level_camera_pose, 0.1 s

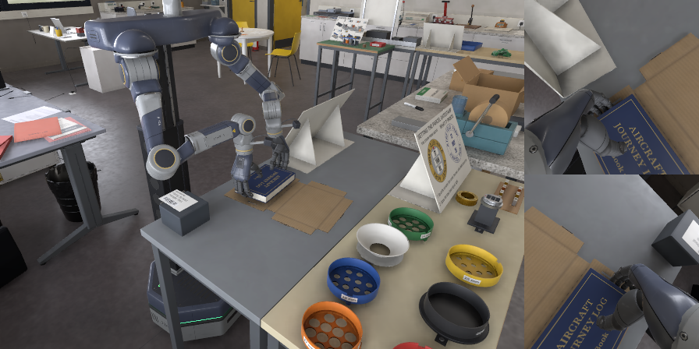R -23 673 1084, 37 85 38, -44 52 -73, 70, tips 15 5 125, 21 90 125, 4 90 125, -13 89 122, -27 91 108. L 66 673 1210, -22 85 -48, -52 -52 -68, 71, tips 15 -4 125, 21 -89 125, 4 -90 125, -13 -89 121, -27 -91 108. Base. Camera 730, 0 50 86, 100 -1 0
R494668521537585538456552427070t500500500i500500500m500500500r500500500l500500500 L516668552478585452448448432071t500500500i500500500m500500500r500500500l500500500 B500500500

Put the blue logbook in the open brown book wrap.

R495670522538583541458554427055i500487500m499487498r500499500 L515670551477583450448446434055i500514500m500513498r500501500
